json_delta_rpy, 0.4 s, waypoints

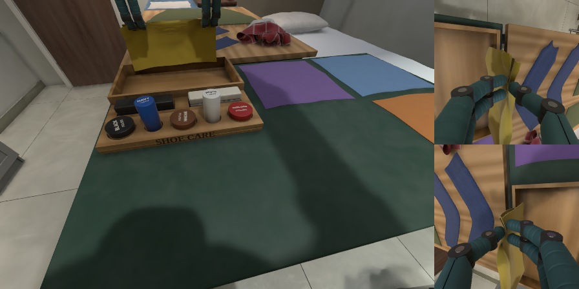R 699 -101 944, 42 0 -91, -91 0 -42, 1, tips 0 -11 146, 12 8 146, -12 7 146. L 703 71 945, 42 0 -91, 91 1 42, 1, tips 0 11 146, 12 -8 146, -12 -8 146. Base. Head -12 48. Camera 185 -16 1041, 65 -14 -74, -21 -98 0

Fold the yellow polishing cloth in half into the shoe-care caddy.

{"right": {"position": {"x": -5.3, "y": 0.4, "z": -27.3}, "rotation": {"roll": 0.1, "pitch": 0.5, "yaw": 0.0}, "grip": 0.00, "thumb": {"thumb_x": 0.0, "thumb_y": 0.5, "thumb_z": -0.5}, "index": {"index_x": 0.0, "index_y": -0.9, "index_z": -0.4}, "middle": {"middle_x": 0.0, "middle_y": -0.5, "middle_z": -0.3}}, "left": {"position": {"x": -5.0, "y": 0.0, "z": -28.4}, "rotation": {"roll": 0.1, "pitch": 0.9, "yaw": 0.0}, "grip": 0.00, "thumb": {"thumb_x": 0.0, "thumb_y": -1.4, "thumb_z": -0.5}, "index": {"index_x": 0.0, "index_y": 1.4, "index_z": -0.5}, "middle": {"middle_x": 0.0, "middle_y": 1.2, "middle_z": -0.4}}, "base": {"forward": 0.0, "left": -0.1, "turn_left": 0.0}}
